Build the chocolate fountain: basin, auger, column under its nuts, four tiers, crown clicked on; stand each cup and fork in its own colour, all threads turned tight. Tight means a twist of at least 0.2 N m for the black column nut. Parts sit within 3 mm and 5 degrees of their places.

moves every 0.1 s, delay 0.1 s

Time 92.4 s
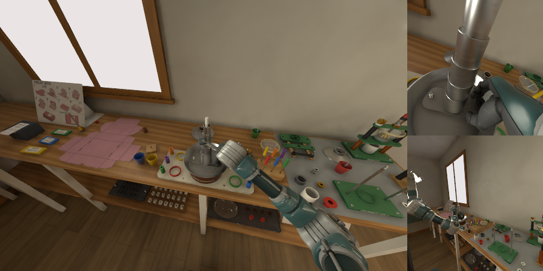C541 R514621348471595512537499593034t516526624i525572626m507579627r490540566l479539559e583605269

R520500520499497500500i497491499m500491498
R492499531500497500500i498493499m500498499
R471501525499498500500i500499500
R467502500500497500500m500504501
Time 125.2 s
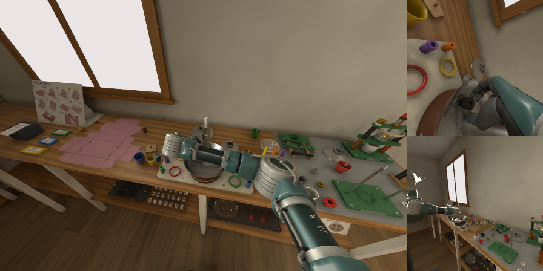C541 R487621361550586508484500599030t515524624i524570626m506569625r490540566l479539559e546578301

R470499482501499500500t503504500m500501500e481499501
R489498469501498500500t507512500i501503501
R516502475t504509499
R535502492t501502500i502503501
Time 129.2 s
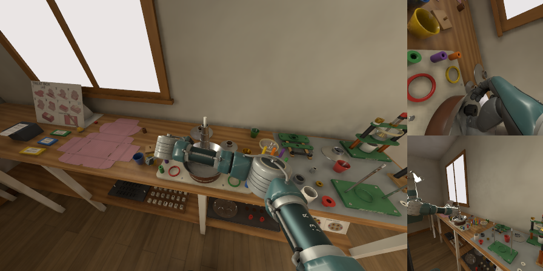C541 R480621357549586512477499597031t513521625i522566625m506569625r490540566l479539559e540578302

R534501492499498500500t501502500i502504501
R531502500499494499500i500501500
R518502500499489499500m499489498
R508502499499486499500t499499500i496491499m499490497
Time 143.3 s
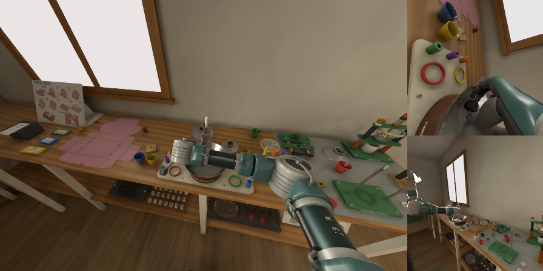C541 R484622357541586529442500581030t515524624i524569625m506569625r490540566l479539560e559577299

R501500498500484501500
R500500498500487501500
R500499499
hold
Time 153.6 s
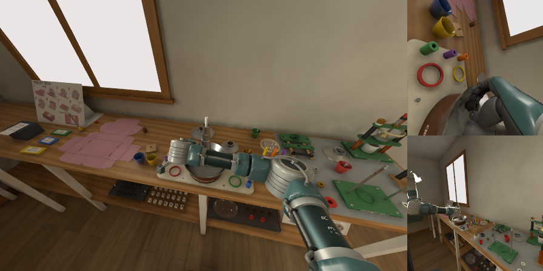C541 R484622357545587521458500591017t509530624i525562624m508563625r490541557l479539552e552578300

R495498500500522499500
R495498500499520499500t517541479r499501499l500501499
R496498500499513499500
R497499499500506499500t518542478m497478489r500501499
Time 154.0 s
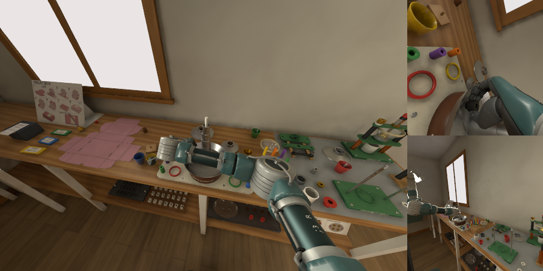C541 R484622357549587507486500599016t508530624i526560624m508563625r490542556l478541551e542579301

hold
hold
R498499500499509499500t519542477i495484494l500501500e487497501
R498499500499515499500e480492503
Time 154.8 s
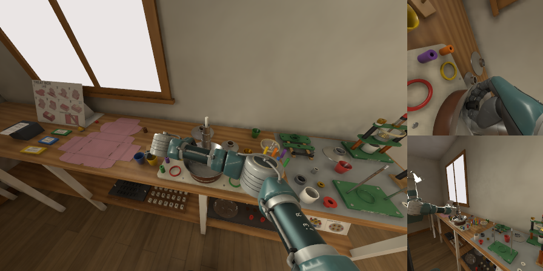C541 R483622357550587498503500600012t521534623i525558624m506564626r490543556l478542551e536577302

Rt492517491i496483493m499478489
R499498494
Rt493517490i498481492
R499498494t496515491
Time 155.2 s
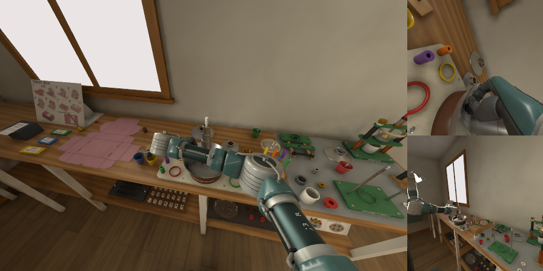C541 R483622358550586498504500600000t527554616i520558624m508559625r490543556l478542551e535577300

R499496496t495508497i499485495m497486493r500499502l501499502
R499493498t492491504i497495498m497495497r500498506l501499503
R499489498t487479507i499503500m498503500r500499506l501498507e500491502
R501486498t490478507i500505500m499505500r500499508l500499504e502487503
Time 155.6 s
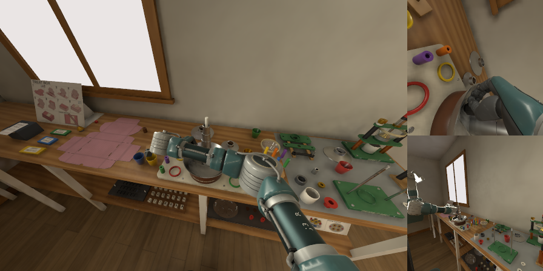C541 R483620358550586498505500600000t528551618i523558625m507559625r490541559l478541553e535575301

R502487498500500500500t490481507r500499505e502485504
R505491499t488483505l500500502e503488503
R505494500t488491502r500500501
R501498500t496498500
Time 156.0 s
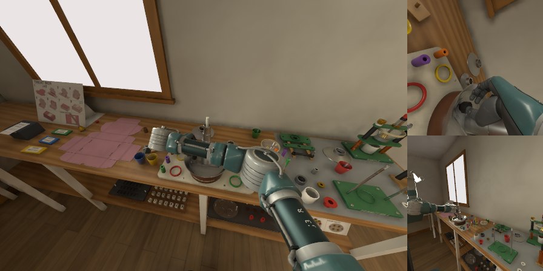C541 R483616359550587498505500600017t518531625i524563625m506563625r490540565l478540557e536572303

Rt500502499
Rl501499501
Rt501502500
hold
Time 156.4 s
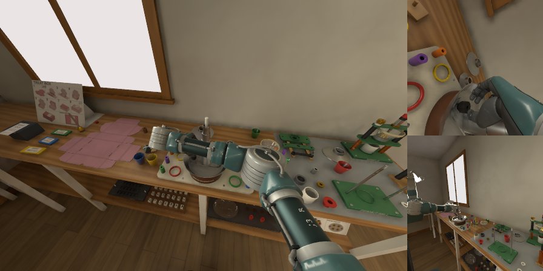C541 R483616359550587498505500600018t515530624i524563625m506563625r490540566l478540559e536571303

Re500493502
Re501480504
Re499472505
R499499498e498467504
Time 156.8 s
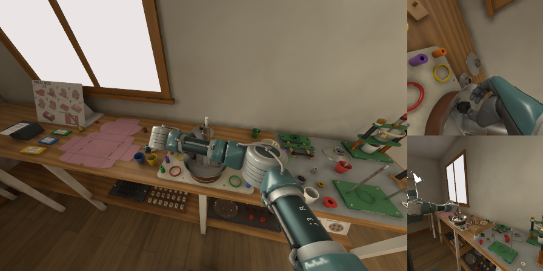C541 R483616359550586498504500600017t515531625i524563625m506563625r490540566l479539559e536567304

R499500498e495469503
Re496473503
hold
hold
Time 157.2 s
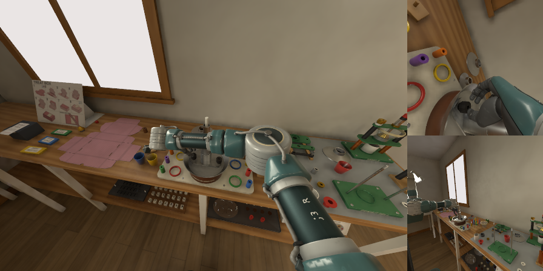C541 R483615359550586498505499600017t515531625i524563625m506563625r490540566l479539559e534555305

hold
hold
R500486499
R500470499
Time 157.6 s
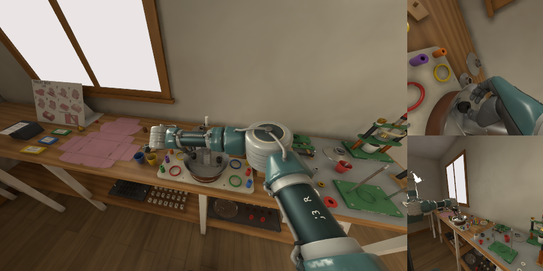C541 R483615359550587498505500600017t515531625i524563625m506563625r490540566l479539559e534553305

R501455500e506499501
R501448500e506495500
R501445499e502476499
R500442499
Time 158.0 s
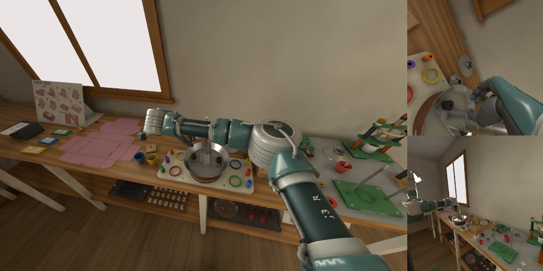C541 R483597359550587498505500600017t515531625i524563625m506563625r490540566l479539559e536552305

R499444498
R500446500e496462494
R500456499e496463493
R500467499e497471493
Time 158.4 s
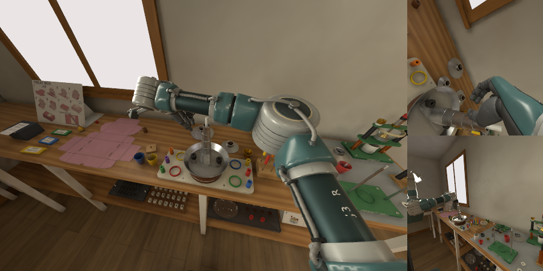C541 R484574359550587498505500600017t515531625i524563625m506563625r490540566l479539559e536536304

R499483498e498486496
hold
hold
R500500500
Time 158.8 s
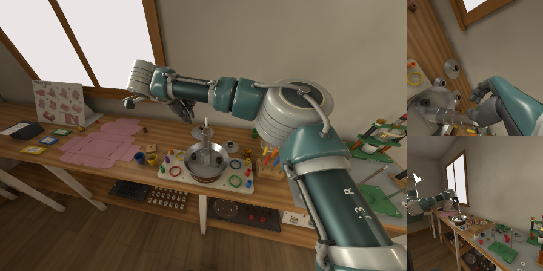C541 R483568359550587498505500600017t515531625i524563625m506563625r490540566l479539559e535528302

hold
hold
B505500500
B514500500
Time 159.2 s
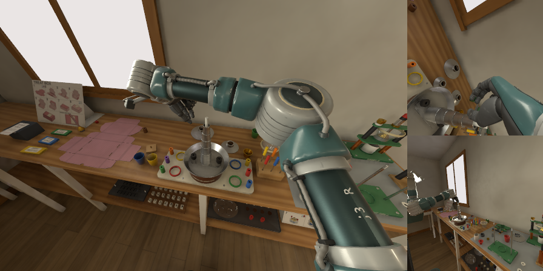C541 R483568359550587498505500600017t515531625i524563625m506563625r490540566l479539559e535528302

B525500500
B535501500
B542501501
B547501501
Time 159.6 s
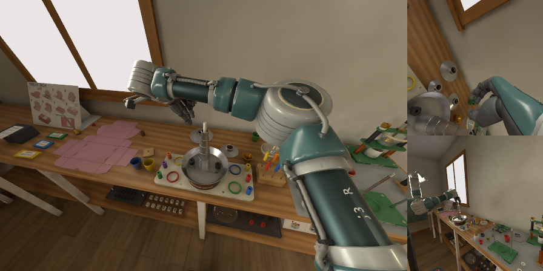C541 R484568359550587498505500600017t515531625i524563625m506563625r490540566l479539559e535529303

B549501501
B549501500
B547501500
B543501500
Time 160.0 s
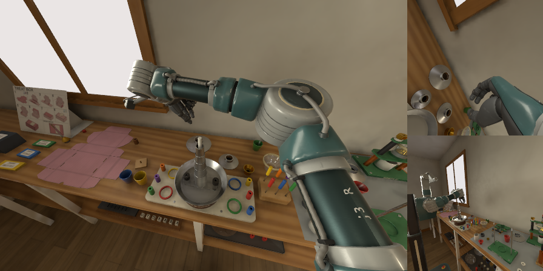C541 R483568359550587498505500600017t515531625i524563625m506563625r490540566l479539559e534529299

B536501500
B528501500
B518500500
B508500500
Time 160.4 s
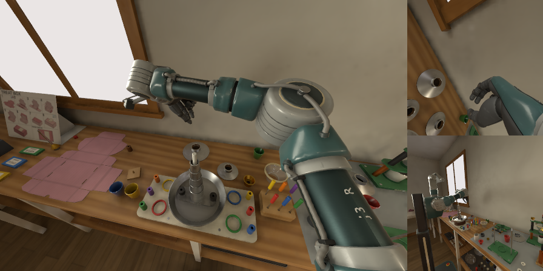C541 R483568358550587498505500600017t515531625i524563625m506563625r490540566l479539559e535528300

hold
hold
hold
hold
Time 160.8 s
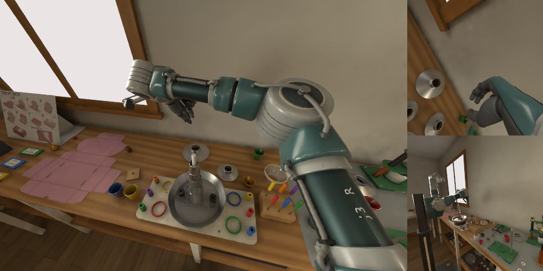C541 R483568359550587498505500600017t515531625i524563625m506563625r490540566l479539559e535528302

hold
R500500499
hold
hold
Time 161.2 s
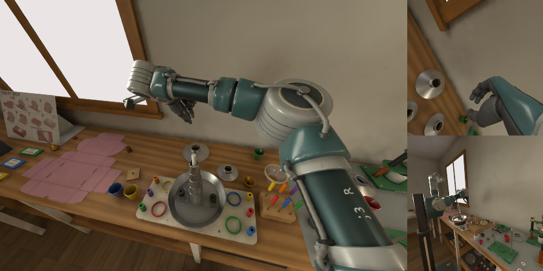C541 R483568359550587498505500600017t515531625i524563625m506563625r490540566l479539559e535528302

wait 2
Rt500496501i500505502m500497499
Rt500484502i498519503m499486488
Rt500469501i497532501m499482470
Rt500464498i494534497m499485458
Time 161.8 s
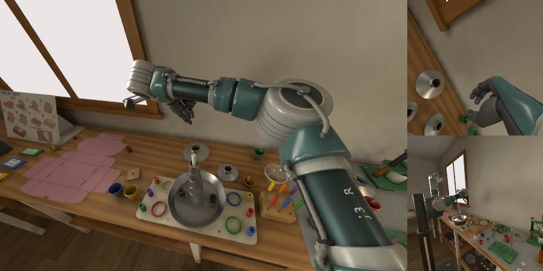C541 R483568359550587498505500600028t515522626i523576628m506553617r490540566l479539559e535528302

Rt500472497i494524496m501495469
Ri495511497m501498483
Rm501499494
Rm500500495
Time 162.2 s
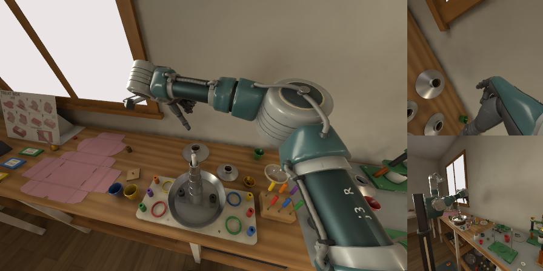C541 R483568359550587498505500600070t515490624i517605624m506543580r490540566l479539559e535528302

R500501499500500501500t500501500i499493501
R501508503499499506500t500507501i499491501
R502516507498497512500t501509501i500492501
R504522511498496516500t500508501i500494501
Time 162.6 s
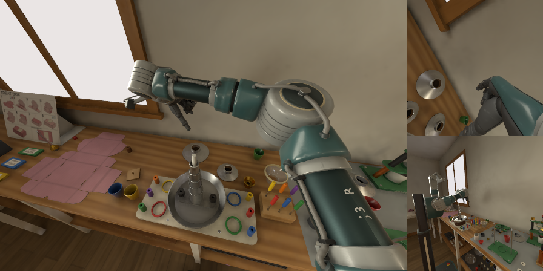C541 R483569359547588498504501600065t515491624i515599625m506543575r490540566l479539559e537530302

R505524511498496517500t500506500i500496500
R505524511498496518500t500503500i500497500m500500499
R504525511498495518500t500507501i500493501m500500497r500500498l500500498
R504525512498495518500t500501500i500499500m500500499r500499500l500500501
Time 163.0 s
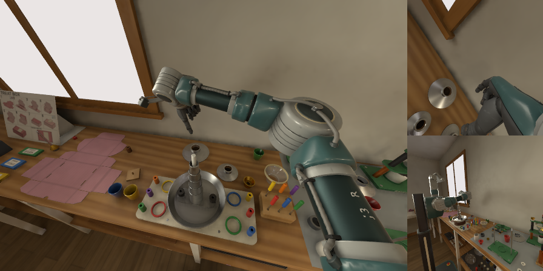C541 R484580364526597496498504600053t515500624i515592625m506543575r490540566l479539559e547539304

R503526512497496518500i500501500m500500501r500500501l500500501
R503525512497496518500r500500501e522529497
R504526512498496518500e521529495
R504526512498496518500e519529494
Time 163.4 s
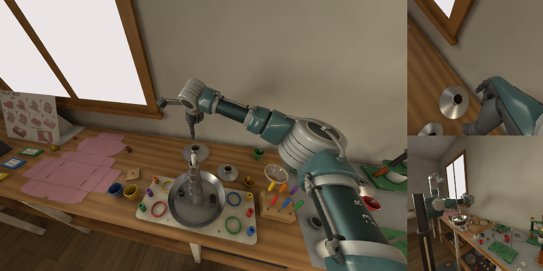C541 R485591369501600493490507599051t515501624i515592626m506543574r490540566l479539560e557551303

R503527512498496518500
R503526512497495518500
R503526512497495518500
R503527512498496518500
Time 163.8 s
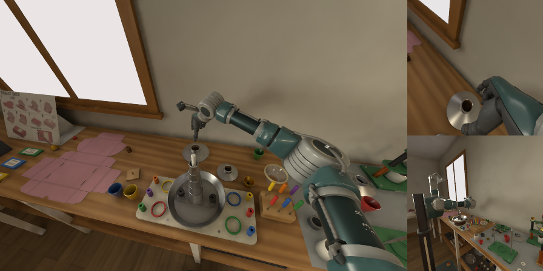C541 R485603375473595488480507598052t515501624i515592626m506544574r490540566l479539560e564567300

R502527512498496518500
R502527512498496517500
R502527512498496517500
R502528512498496518500
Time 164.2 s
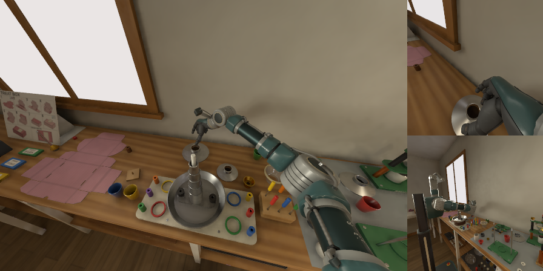C541 R486612380453587483474505596052t515501624i515592626m506544575r490540566l479539560e564576297

R503529512498496517500
R502529508498498512500
R500526503499499506500
R499516499
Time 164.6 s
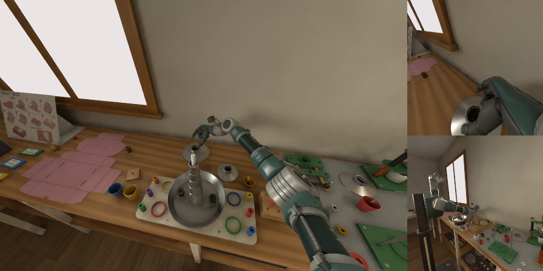C541 R486623384436573477468502595052t515501624i515592626m506544575r490540566l479539560e556587295

R499506499
hold
R499499499500500500500
hold
